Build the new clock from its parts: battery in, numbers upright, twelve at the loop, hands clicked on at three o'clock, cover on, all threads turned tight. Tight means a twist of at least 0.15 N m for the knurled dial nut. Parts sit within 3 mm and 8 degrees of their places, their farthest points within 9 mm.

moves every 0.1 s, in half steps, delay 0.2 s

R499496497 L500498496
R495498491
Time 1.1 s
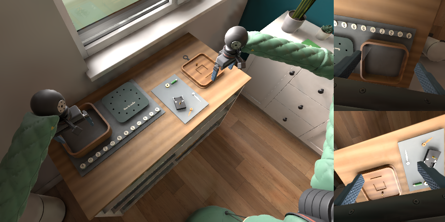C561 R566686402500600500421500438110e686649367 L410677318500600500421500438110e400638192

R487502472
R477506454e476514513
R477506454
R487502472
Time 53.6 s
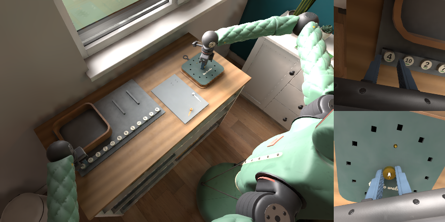C561 R555735456500600500557500582025e681664467 L397732298499600500574501567033e453661185

R504502500500618500500
R504498500500618500500
R504498500500614500500e491500500
R503498499500598500500 Le494502513
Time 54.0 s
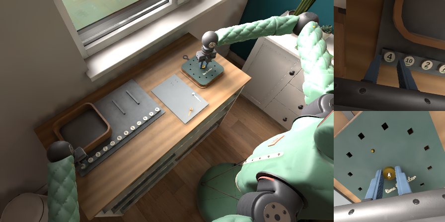C561 R555735456500600500599500513024e681664467 L397732297500600499574501567033e452662184

R503498499500578500500
R503498499500546500500
hold
hold
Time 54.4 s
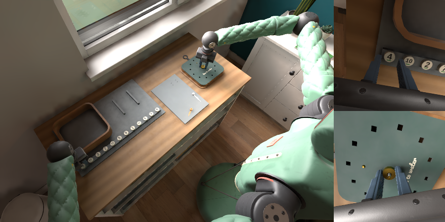C561 R555735456500600500587500451024e681663467 L397732298500600500574501567033e452662184

hold
R504498500500500500511
hold
hold
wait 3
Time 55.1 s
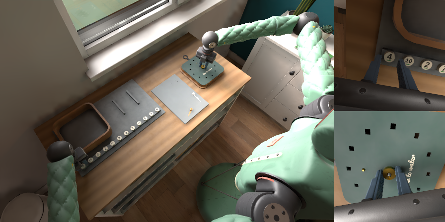C561 R556735456500600500586500448024e681663467 L397732298500600499574501567033e453662184

hold
hold
R500496500500484500500
R502496501500458500500
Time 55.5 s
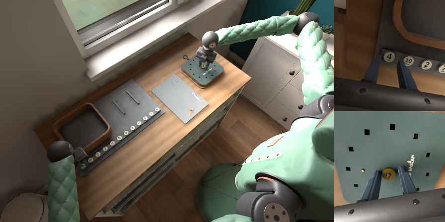C561 R556735456500600500586500448035e681663467 L397732298500600499574501567033e452662184

R503496499500428500500
R504498500499402502500
R503498499499390502500e493502501
R502498501500384500500
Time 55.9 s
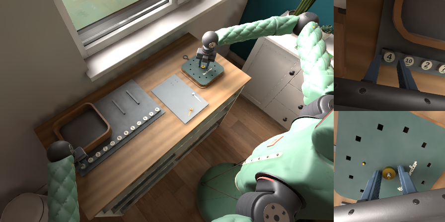C561 R556734455500600500600500492035e681663467 L397732298500600499574501567033e452662184

R503496499500384500500
R503496499500384500500e490502502
R503496499500384500500
R502496501500384500500e486498502
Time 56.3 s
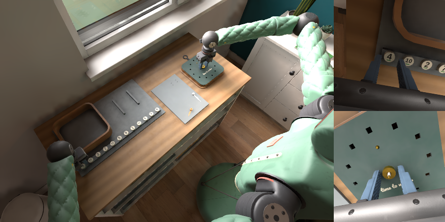C561 R556734455500600500574500568035e681663467 L397732298500600499574501567033e453662184

R502500501500384500500
R502498501499382502500e488500501
R503498499500382500500
R504496500500384500500
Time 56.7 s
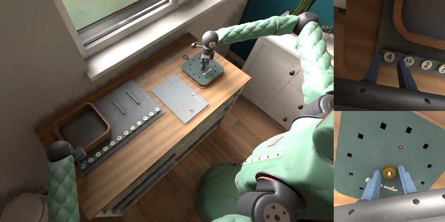C561 R556734455500600500500500600035e681663467 L397732298500600499574501567033e452661184

R503498499500384500500e490502502
R502498501499382502500
R502498501499382502500e488500501
R503498499500384500500
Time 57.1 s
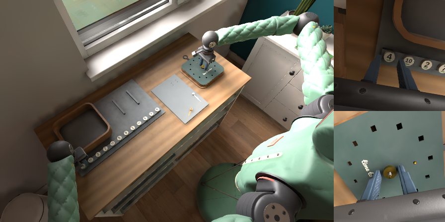C561 R556734455500600500426500568035e681663467 L397732298500600500574501567033e452661184

R503498499500384500500e490502502
R503498499500384500500
R504498502500384500500e488496501
R502498501500382500500 Le495498511
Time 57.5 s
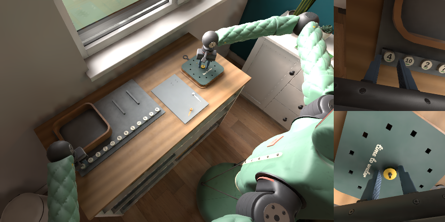C561 R556734455500600500400500493035e681663467 L397732298500600500574501567033e452662184

R502496501500384500500
R503496499500392500500
R504500500500408500500
R502498501500438500500
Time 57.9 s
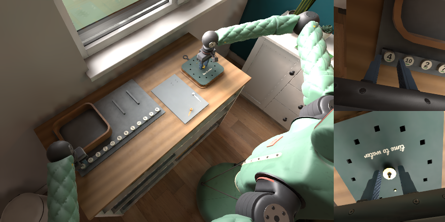C561 R556734455500600500437500422035e681662467 L397732298500600500574501567033e453661185

R502498501500468500500
hold
hold
hold
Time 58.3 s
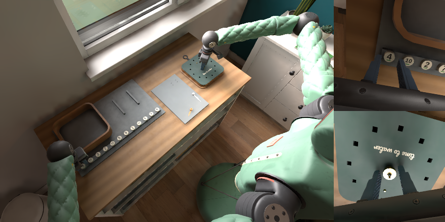C561 R556734456500600500462500407035e681663467 L397732298500600499574501567033e453661185

R503498499500502500465
hold
hold
hold
hold
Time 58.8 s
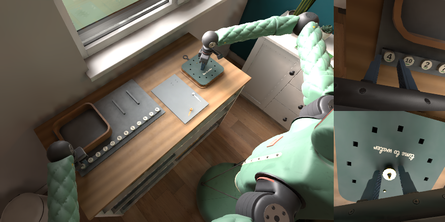C561 R556734455501600500461500408025e681663467 L397732298500600499574501567033e453661184

hold
R502498501499514502500
R502498501499542502500e488496501
R502498501500574500500
R502498501500598500500
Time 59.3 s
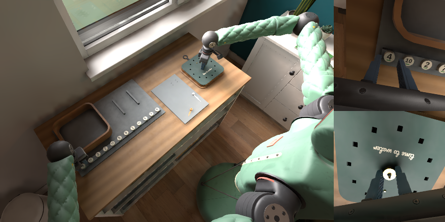C561 R556734455500600500455500411025e681662467 L397732298500600499574501567033e453661184

R503498499500610500500
R504498500502616501500e488500501
R504498500500616500500
R504498502500616500500
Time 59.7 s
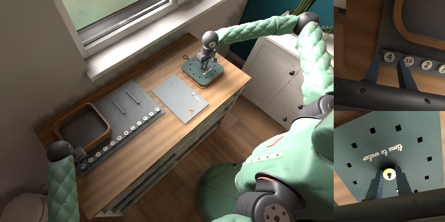C561 R556734455500600500408500461025e681663467 L397732298500600499574501567033e453661185

R504498502500616500500e490506502
R504498502500618500500 Le495502511
R504498502500616500500e490500502
R503498499500616500500 Le492510512
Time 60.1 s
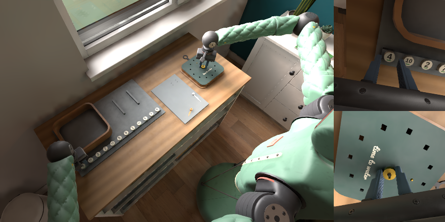C561 R556734455500600500409500541025e681663467 L397732298500600500574501567033e453661185

R503498499500616500500
R504502500500618500500
R503498499500614500500e488504501
R503498499500616500500 Le494500513
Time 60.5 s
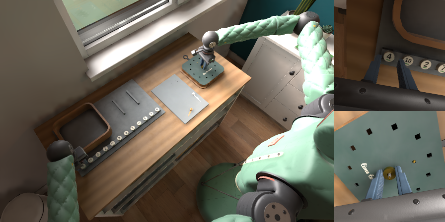C561 R556734456499600500469500595024e681663467 L397733298500600499574501567033e452662184

R503498499500618500500
R503498497498618499500
R505498498498614499500
R503498497500616500500e490502502
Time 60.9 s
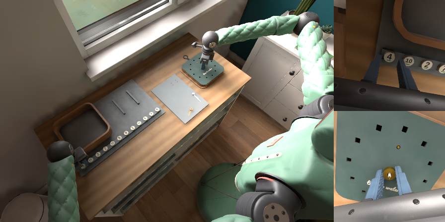C561 R556735456500600500549500587024e681663467 L397732298500600500574501567033e452662184

R503498499500618500500
R503498499500616500500
R503498499500616500500e490504502
R501498498499606502500
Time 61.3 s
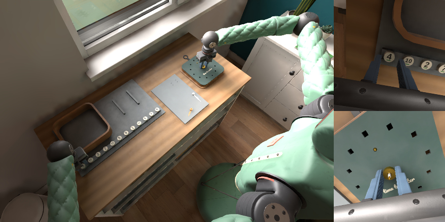C561 R556735456500600500597500523024e681663467 L397732298500600500574501567033e453662184

R501498498499590502500
R501498498499564502500
R501498498500532500500e486498502
hold
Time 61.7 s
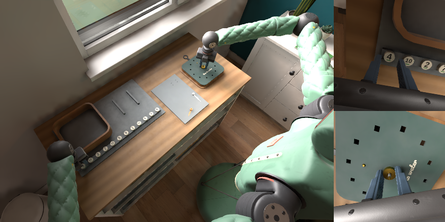C561 R556735456500600501589500455024e681664467 L397732298500600499574501567033e452662184

hold
hold
R501498498499498502511
hold
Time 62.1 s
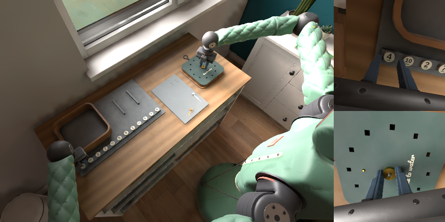C561 R556735456500600501585500448024e681663467 L397732298500600499574501567033e452662185

hold
hold
R502498501500484500500
R504498502500456500500
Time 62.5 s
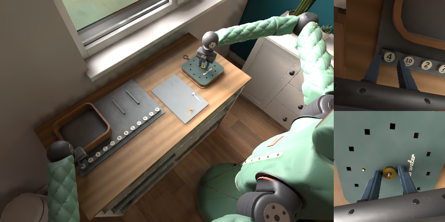C561 R556735455500600501586500448035e681663467 L397732298500600499574501567033e452662184

R502496501500426500500
R503496499500404500500e488500501 Le494498513
R503498499500390500500
R503498499500382500500e490502502
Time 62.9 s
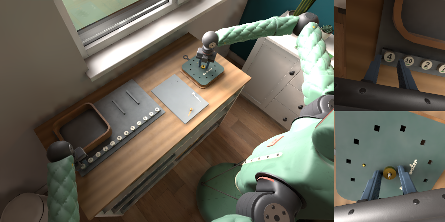C561 R556734456500600500598500482035e681663467 L397732298500600499574501567033e453661184

R502496501500384500500 Le492504512
R502496501500384500500
R503500499500384500500
R500496500500382500500e488502501
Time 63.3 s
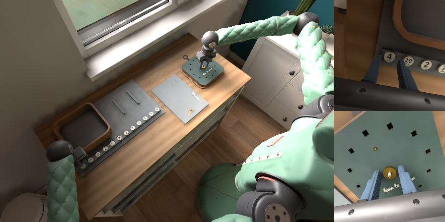C561 R556734455500600500581500559035e681663467 L397732298500600499574501567033e452662184

R502498501500386500500 Le494500513
R503496499500384500500
R503494499500384500500
R504502500500384500500
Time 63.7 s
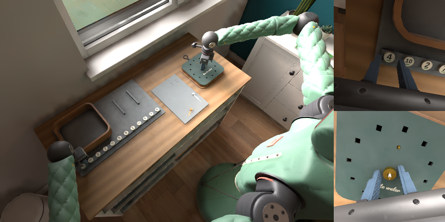C561 R555734455500600500510500599035e681662467 L397732298500600499574501567033e453662184

R502498501500384500500
R502498501500382500500e490500502 Le494498513
R503498499500382500500
R503498499500384500500
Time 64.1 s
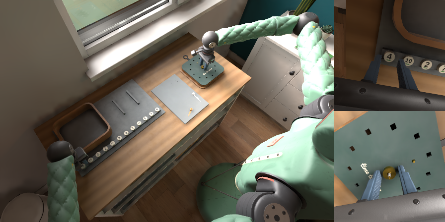C561 R556734455500600500434500575035e681663467 L397732298500600499574501567033e453662184

R502498501500386500500e490500502
R502498501500386500500
R502496501500384500500
R504498500500384500500e488502501
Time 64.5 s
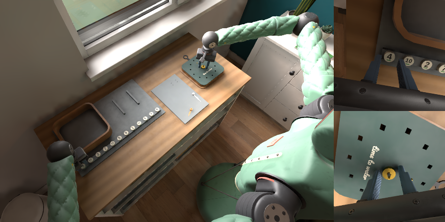C561 R555734455500600500400500502035e681662467 L397732298500600500574501567033e452661185

R503498499500384500500
R503498499500394500500
R503498499500410500500e486500502 Le494502513
R502498501500436500500
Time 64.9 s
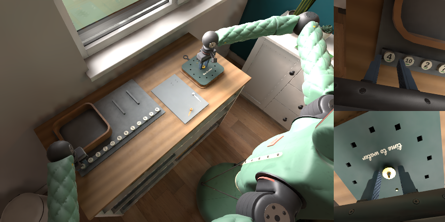C561 R556734455500600500430500429035e681663467 L397732298500600499574501567033e452661185

R502496501500470500500
R502498501500492500500
hold
hold
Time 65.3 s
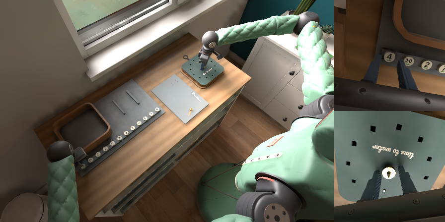C561 R555734455500600500461500408035e681662467 L397732298500600499574501567033e453661185

R504498500500500500465
hold
hold
hold
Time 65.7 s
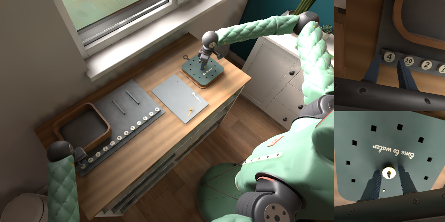C561 R556734455500600500462500408025e681662467 L397732298500600499574501567033e452661185

R503498499500516500500
R503498499500544500500
R503498499500574500500
R503498499500598500500e490500502
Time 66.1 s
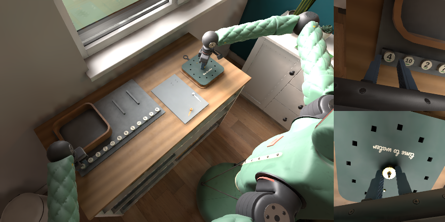C561 R556734455500600500455500411025e681662467 L397732298500600499574501567033e452661184

R503498499500610500500
R501498498500616500500
R501498498500616500500e486504502
R501498498499618502500
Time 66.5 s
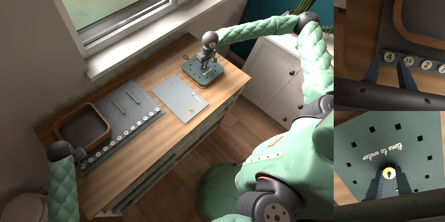C561 R556734456500600500408500460025e681663467 L397732298500600500574501567033e453661185

R501498498499614502500
R503498499499614502500e493502501
R501498498500618500500
R500498500500616500500
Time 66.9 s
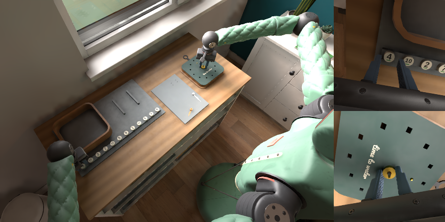C561 R556734455500600500409500541025e681663467 L397732298500600499574501567033e452661185

R500498500500616500500e486502502
R500498500499616502500
R500498500499618502500
R502498501499616502500e493502501
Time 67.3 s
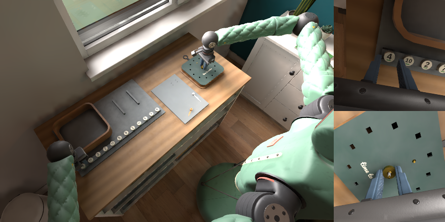C561 R556735455501600500468500595025e681663467 L397732298500600499574501567033e452661185

R502498501500616500500
R502498501500618500500
R502498501502616501500e490506502
R502498501502618501500
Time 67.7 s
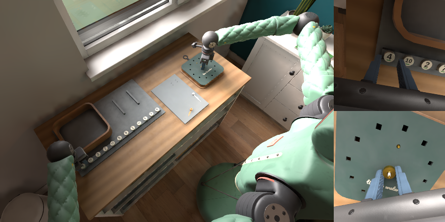C561 R556735455500600500548500588025e681663467 L397732297500600499574501567033e453661184

R502498501500618500500e490500502
R502498501500618500500
R502498501500618500500e490502502
R504498502500606500500
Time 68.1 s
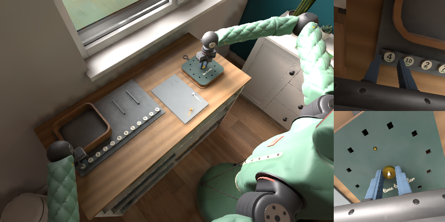C561 R555735455500600500597500523025e681663467 L397732298500600499574501567033e452661185

R504498502500590500500
R503498499500562500500
R503498499500530500500e488496501 Le494498513
Le495504511
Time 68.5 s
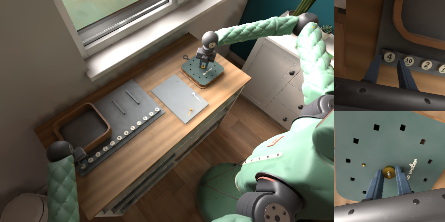C561 R555735455500600500589500455025e681664467 L397732298500600500574501567033e452661185

hold
hold
R504498502500500500510
hold
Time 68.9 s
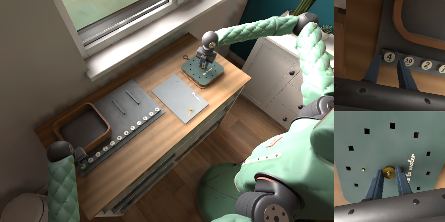C561 R555735455500600500586500448025e681663467 L397732298500600500574501567033e453661184

hold
hold
R503498499500484500500
R503498499500456500500
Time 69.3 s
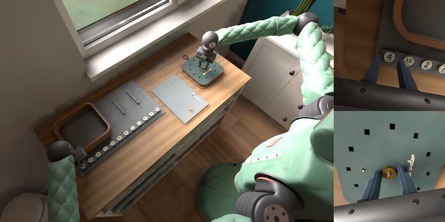C561 R556735456500600500586500448035e681663467 L397732298500600499574501567033e453661185

R503498499500426500500
R502498501500404500500e490500502
R502498501499390502500
R502496501499384502500
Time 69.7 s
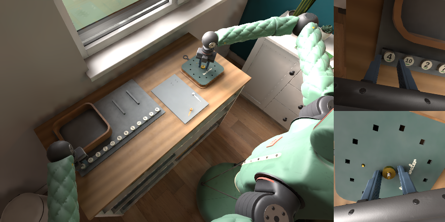C561 R556735455500600500599500483035e681664467 L397732298500600499574501567033e453661185

R504498500500382500500e488498501
R503498499502382501500
R503498499500384500500
R503498499500386500500e490502502
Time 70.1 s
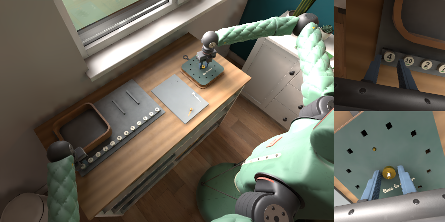C561 R556735456500600500580500560035e681663467 L397732298500600499574501567033e453662184

R504498502500384500500
R502498501500384500500
R503500499500386500500e490504502
R503498499500382500500
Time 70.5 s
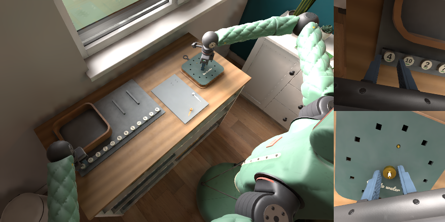C561 R556735456500600500510500599035e681664467 L397732298500600500574501567033e453662185

R502496501500382500500
R502498501500382500500e490502502
R502498501499384502500
R503496499500384500500e488496501
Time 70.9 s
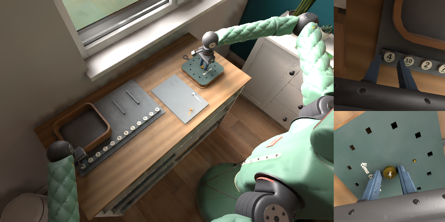C561 R556735455500600500434500575035e681664467 L397732298500600500574501567033e453661185

R504498500500384500500
R502496501500382500500
R502496501500384500500e486500502
R503500499500384500500
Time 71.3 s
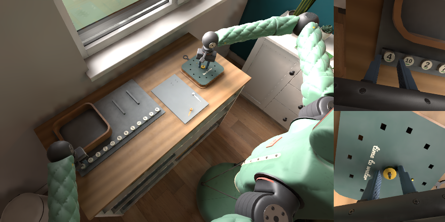C561 R556735456500600500400500502035e681664467 L397732298500600499574501567033e453662184

R503500499500386500500
R504502500500394500500e488502501
R502496501500410500500
R502496501500436500500
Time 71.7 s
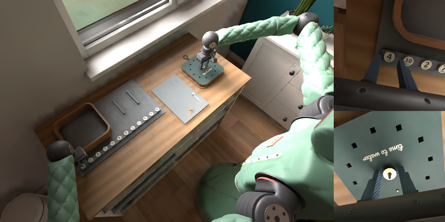C561 R556735455500600500430500428035e681663467 L397732298500600499574501567033e453661185

R503496499500470500500
R503498499
hold
hold
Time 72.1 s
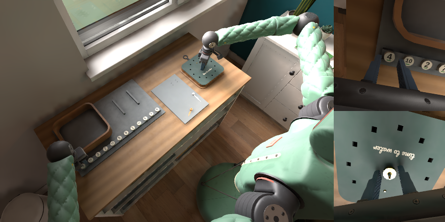C561 R556735455500600500462500407035e681663467 L397732298500600499574501567033e453662184

R502498501500500500465
hold
hold
hold
R503498499500516500500
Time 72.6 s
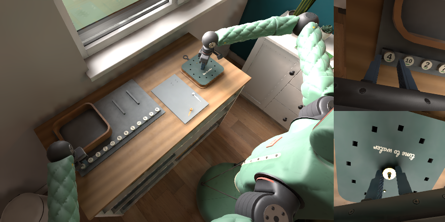C561 R556735456500600500462500408025e681663467 L397732298500600499574501567033e453662184

R503498499500544500500
R503498499500574500500
R504498500500598500500e490502502
R504500500500610500500
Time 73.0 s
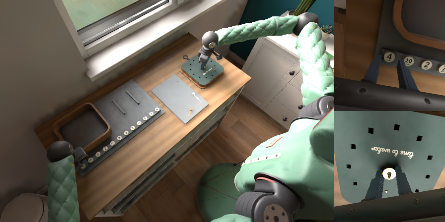C561 R556735455500600500444500417025e681664467 L397732298500600499574501567033e453662185

R502500501500616500500e490496502
R502500501500618500500
R502500501500616500500
R504500502500618500500e490502502
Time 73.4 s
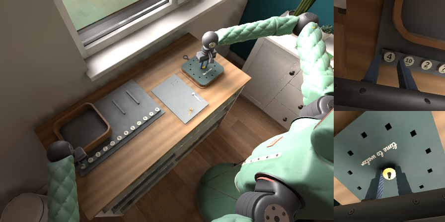C561 R556735455500600500402500480025e681663467 L397732298500600500574501567033e453662185

R504500502500616500500
R504500502500614500500
R504502502500616500500e488504501
R504502502500616500500
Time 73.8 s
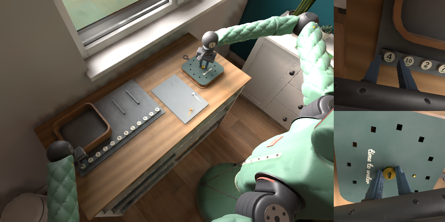C561 R556735455500600500420500559025e681664467 L397732298500600500574501567033e452660185

R503502499500616500500
R504502500500616500500e488502501
R504502500500616500500
R504502500500616500500
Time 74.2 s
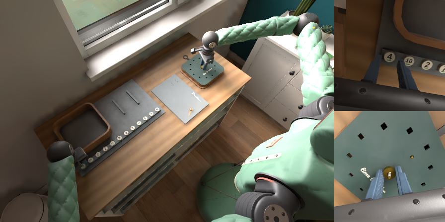C561 R556735455500600500488500599025e681663467 L397732298500600499574501567033e453662185

R504502500501616498500e486502502
R504502500500616500500
R503504499500618500500
R503504499498618499500e488506503
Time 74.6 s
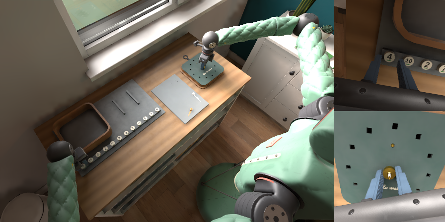C561 R556735455500600500565500576025e681664467 L397732298500600499574501567033e453662185

R504504500498616499500
R503504499500614500500e486502502
R503504499500608500500
R503504499500592500500
